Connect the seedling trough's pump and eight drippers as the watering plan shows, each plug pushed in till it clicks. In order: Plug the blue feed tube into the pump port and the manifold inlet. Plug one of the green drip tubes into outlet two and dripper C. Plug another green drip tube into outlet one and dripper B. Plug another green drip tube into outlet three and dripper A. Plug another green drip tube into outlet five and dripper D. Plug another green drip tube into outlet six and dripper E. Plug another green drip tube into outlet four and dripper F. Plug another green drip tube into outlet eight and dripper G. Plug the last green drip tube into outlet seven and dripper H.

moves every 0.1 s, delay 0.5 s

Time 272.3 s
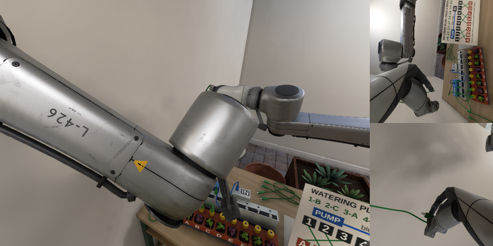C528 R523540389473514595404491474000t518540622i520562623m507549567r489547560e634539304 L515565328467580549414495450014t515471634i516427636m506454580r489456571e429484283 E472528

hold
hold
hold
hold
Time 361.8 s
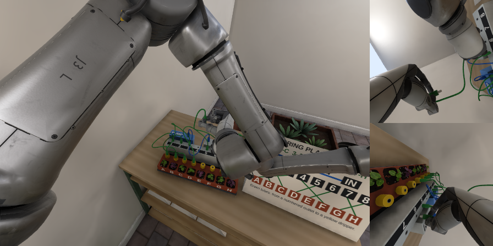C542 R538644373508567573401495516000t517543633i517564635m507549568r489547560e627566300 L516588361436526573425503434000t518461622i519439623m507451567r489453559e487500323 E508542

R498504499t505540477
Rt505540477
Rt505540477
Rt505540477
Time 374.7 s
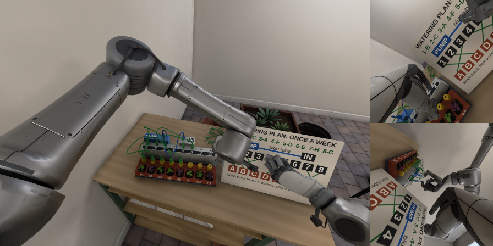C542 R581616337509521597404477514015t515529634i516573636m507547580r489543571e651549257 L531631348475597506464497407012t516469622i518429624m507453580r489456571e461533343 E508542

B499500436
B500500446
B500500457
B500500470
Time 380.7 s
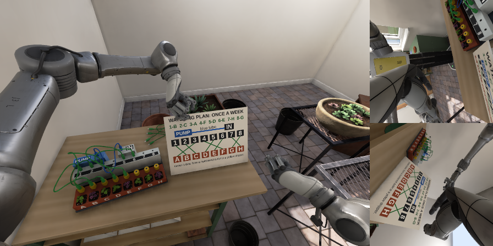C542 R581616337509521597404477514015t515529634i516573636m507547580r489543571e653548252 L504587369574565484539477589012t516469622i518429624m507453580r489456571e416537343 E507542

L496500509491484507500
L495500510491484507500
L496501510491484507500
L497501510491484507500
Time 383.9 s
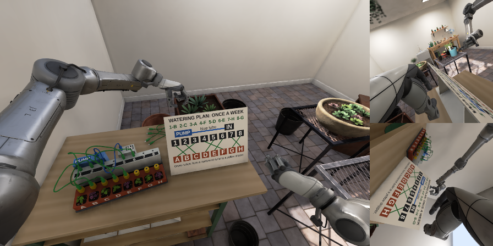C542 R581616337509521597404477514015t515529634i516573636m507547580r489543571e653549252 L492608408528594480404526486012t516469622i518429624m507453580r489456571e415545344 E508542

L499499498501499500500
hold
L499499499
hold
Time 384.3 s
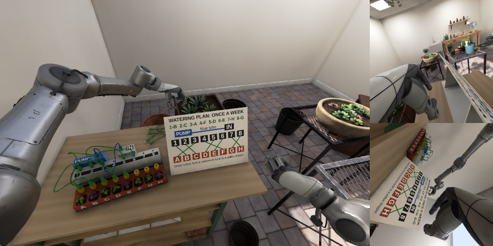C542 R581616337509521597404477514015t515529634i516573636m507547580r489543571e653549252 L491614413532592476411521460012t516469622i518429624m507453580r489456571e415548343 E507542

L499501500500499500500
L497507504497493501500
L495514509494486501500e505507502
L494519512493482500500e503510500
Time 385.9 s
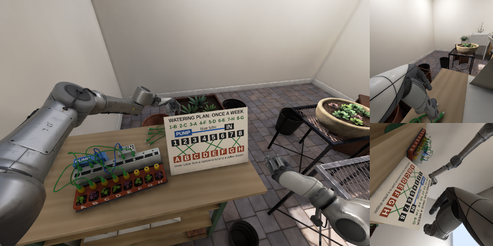C542 R581616337509521597404477514015t515529634i516573636m507547580r489543571e653549252 L486639426547586480452506413012t516469622i518429624m507453580r489456571e416561343 E508542

L499525498499494499500
L499513498
L499504498
hold
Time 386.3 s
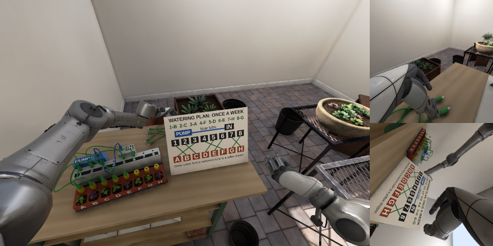C542 R581616337509521597404477514015t515529634i516573636m507547580r489543571e653548252 L485657430553584487473501404012t516469622i518429624m507453580r489456571e420574341 E508542

hold
hold
hold
hold
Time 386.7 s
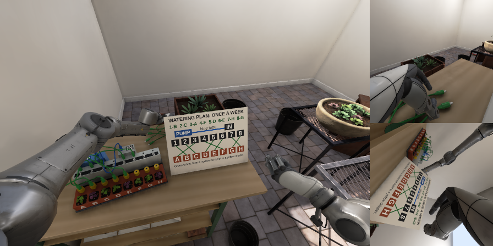C542 R581616337509521597404477514015t515529634i516573636m507547580r489543571e653549252 L485666430555583489480500402012t516469622i518429624m507453580r489456571e425584339 E507542

L500498497
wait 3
L503502492
L509505486
L511508483
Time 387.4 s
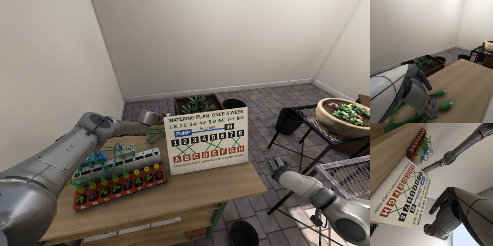C542 R581616337509521597404477514015t515529634i516573636m507547580r489543571e653549252 L485666430554583489480500402012t516469622i518429624m507453580r489456571e424584339 E507542

L511511484500500499500
L508515487
L505517491
L502514495
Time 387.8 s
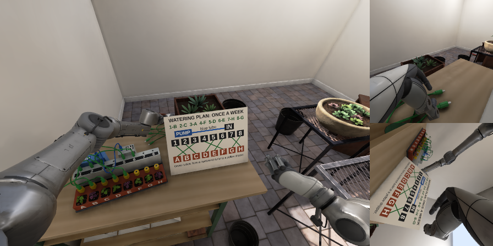C542 R581616337509521597404477514015t515529634i516573636m507547580r489543571e653549252 L487667429554583489480500402012t516469622i518429624m507453580r489456571e424584339 E507542

L500509498
L499505498
hold
hold
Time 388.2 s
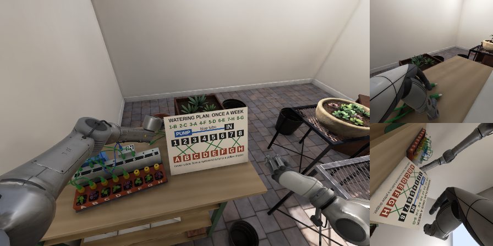C542 R581616337509521597404477514015t515529634i516573636m507547580r489543571e653549253 L491672424555583489480500402012t516469622i518429624m507453580r489456571e422587337 E507542

hold
Lt500499500i500502500
Lt501496500i501505500
hold
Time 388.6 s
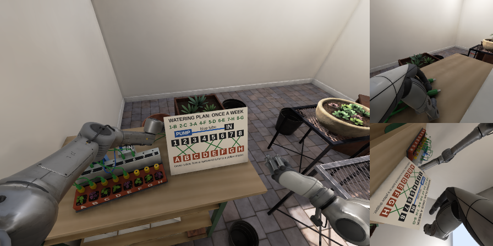C542 R581616337509521597404477514015t515529634i516573636m507547580r489543571e653549253 L491676423555583489480501402012t517469622i518429623m507453580r489456571e424591336 E507542

L499500499i500504501
Lt500497501i500504501
Lt500497501i500505500
Lt501496500i501505500
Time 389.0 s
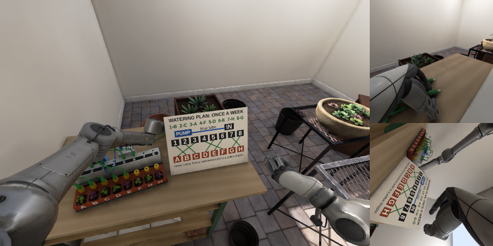C542 R581616337509521597404477514015t515529634i516573636m507547580r489543571e653549253 L491676423555583489480501402011t517469622i518430623m507453580r489456571e424591336 E507542

Lt501495500i501505500
Lt500495498i501506497r500500499
Lt502484493i503516490m500500497r500500497
Lt503474487i505525482
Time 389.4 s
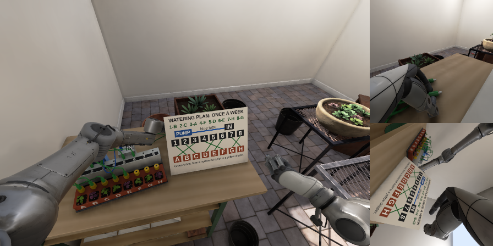C542 R581616337509521597404477514015t515529634i516573636m507547580r489543571e653549253 L491676423555583489480501402004t517464622i519435624m507453580r489456571e425591336 E508542

Lt503472486i505526482m500500496r500500497
Lt503472486m500500497r500500497
Lt503472486i504524484m500500497r500500497
Lt503472486i505524484m500500497r500500497
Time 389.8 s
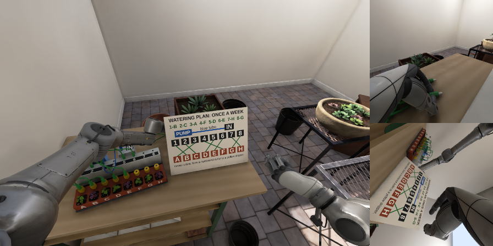C542 R581616337509521597404477514015t515529634i516573636m507547580r489543571e653549253 L491676423555583489480501402000t518462622i519438624m507453580r489456571e425591336 E508542

Lt503472486m500500497r500499497
Lt503474488i504522486m500500497r500499497
Lt502479491i503518490m500500497r500499497
Lt502484494i502513494m500500497r500499497
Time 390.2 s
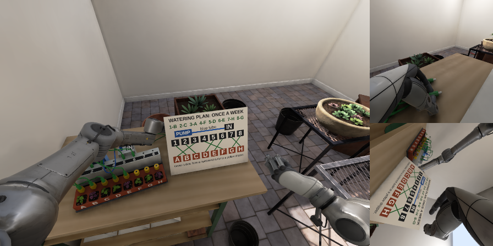C542 R581616337509521597404477514015t515529634i516573636m507547580r489543571e653549253 L491676423555583489480500402000t518461621i519440622m507453575r489456567e425591336 E507542

L499498498t502483493i502514492m500500497
L499493498t502480491i503517490m500499498r500499498
L499487499t502480492m500499498r500498499
L499480500499501499500t501486495i502512494m500499498
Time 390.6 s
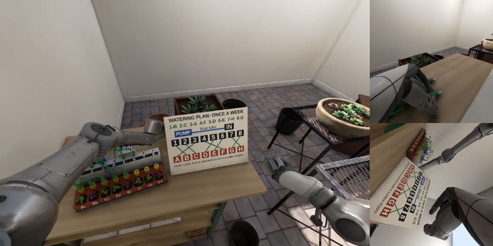C542 R581616337509521597404477514015t515529634i516573636m507547580r489543571e653549253 L491676423555583489480500402000t518461621i520440622m507453571r489455563e425591336 E508542

L499475501498503499500t501487495i502511495m500499499
L499468503497504498500t501486494i502512494
L499464503497505497500t502486494m500500501r500501500
L498457504496507496500t502486494
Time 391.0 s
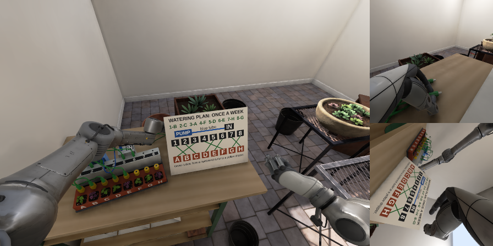C542 R581616337509521597404477514015t515529634i516573636m507547580r489543571e653549252 L491674423555583489480500402000t518461622i519440623m507452568r489454560e424591336 E507542

L497452504496508495500t502483493i503515491
L496446505496509494500t502486494i503513493
L495443504497510493500t502483493i503515491
L495441502498512493500t503480491i501518489
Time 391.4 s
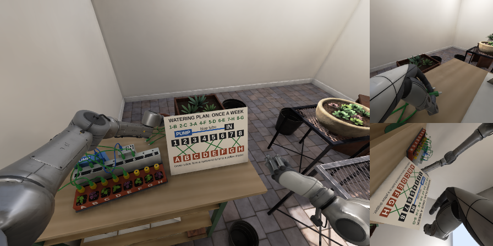C542 R581616337509521597404477514015t515529634i516573636m507547580r489543571e653549252 L491664424556581485477498403000t518461622i519439623m507451567r489453560e421582339 E508542

L493442500500512492500t503477490i503520488
L491443497503511491500t503474488i505522486
L489443493505510491500t504472486i506525484
L488444490508509492500t504472485
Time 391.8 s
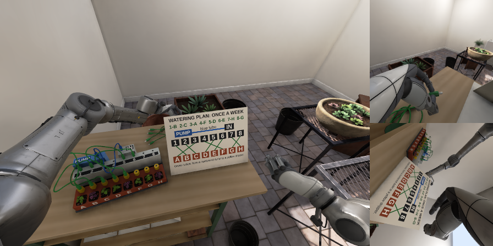C542 R581616337509521597404477514015t515529634i516573636m507547580r489543571e653549252 L491644426560576474465496406000t518461622i522440623m507451568r489454560e420569342 E507542

L487448487511508493500t504472485
L486451484514507493500t504472485
L485454482516505494500t504472485
L485457481517502496500t504472485
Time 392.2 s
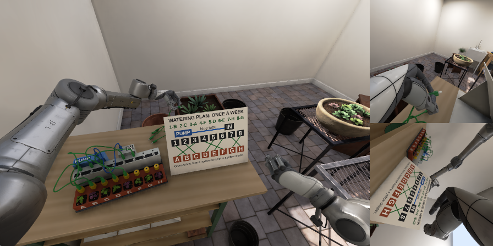C542 R581616337509521597404477514015t515529634i516573636m507547580r489543571e653549252 L488620426563570467451502413000t518461622i519440623m507451568r489454560e418559343 E507542

L484460479518500497500t504472485
L485464477519499498500t504472485
L485468477519497500500t504472485
L487472478519495501500t504472485
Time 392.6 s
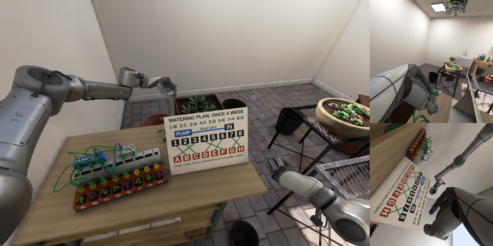C542 R581616337509521597404477514015t515529634i516573636m507547580r489543571e653548252 L484600421566570472444521420000t518461622i519440623m507451568r489454560e405548340 E507542

L487475478518495502500t504472485
L488478479518494504500t504472485
L488479479518493505500t504472485
L489481479517492507500t504472485
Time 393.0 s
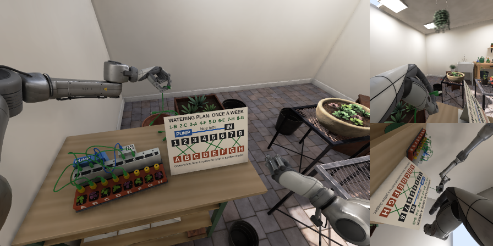C542 R581616337509521597404477514015t515529634i516573636m507547580r489543571e653549252 L478584414568573491445543428000t518461622i519440623m507451568r489454560e387542330 E507542

L489483480516492508500t504472485
L490485481515492509500t504472485
L491488482515492510500t504472485
L492489484514492511500t504472485
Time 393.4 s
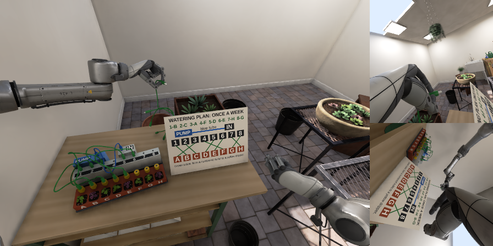C542 R581616337509521597404477514015t515529634i516573636m507547580r489543571e653549253 L473575407564575517448558437000t518461622i519440623m507451568r489454560e373543318 E508542

L492491484513492512500t504472485
L492491485512492513500t504472485
L493493486511492514500t504472485
L493495487510493515500t504472485
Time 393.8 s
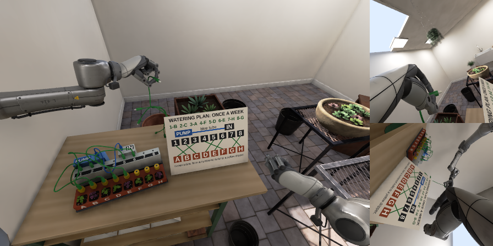C542 R581616337509521597404477514015t515529634i516573636m507547580r489543571e653549253 L468568400551576541448565445000t518461622i519440623m507451568r489454560e365546308 E507542

L493496489509493517500t504472485
L494497490508493518500t504472485
L495498491507494518500t504472485
L495499492506495518500t504472485
